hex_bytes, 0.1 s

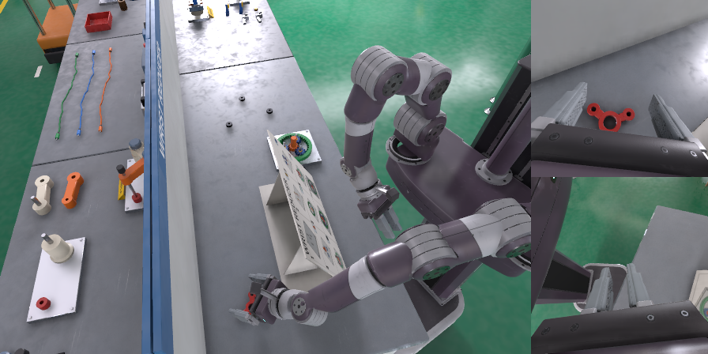R 315 863 500, 48 71 -51, -72 -1 -69, 24. L -95 918 344, -70 61 37, 46 0 89, 94. Base. Camera 974, -3 77 63, 100 4 0

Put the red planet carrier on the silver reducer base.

800800800800800800BE77B57ED82780B7FF7F7000800800800
